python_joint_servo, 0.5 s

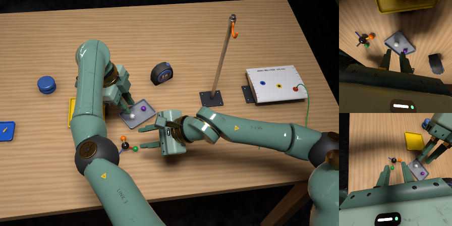R joints 83 -14 -81 69 -137 56 -36, 506 288 93, 25 71 -66, 91 7 41, 32. L joints 90 34 -67 38 136 -121 116, 630 331 67, -13 -40 -91, 95 -32 1, 24. Torso joints 234. Camera 18 312 962, 54 -9 -83, -8 -99 6
right.servo_j([1.446, -0.244, -1.414, 1.200, -2.396, 0.969, -0.621])
right.gripper.move(0.032)
left.servo_j([1.563, 0.592, -1.161, 0.663, 2.372, -2.109, 2.024])
left.gripper.move(0.024)
torso.move(0.234)

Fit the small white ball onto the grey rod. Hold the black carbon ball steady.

right.servo_j([1.187, -0.304, -1.292, 1.045, -2.488, 0.666, -0.423])
left.servo_j([1.537, 0.585, -1.156, 0.655, 2.344, -2.073, 1.991])
